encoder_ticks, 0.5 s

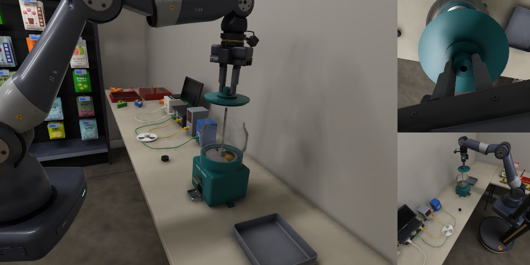R joints -19 43 39 0 99 -30, 592 182 381, 0 0 -100, 75 -66 0, 26. Torso joints 590. Camera 439 -480 518, 10 92 -39, 99 -9 5
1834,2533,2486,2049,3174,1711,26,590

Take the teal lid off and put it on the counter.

1946,2400,2760,2051,3034,1692,19,590
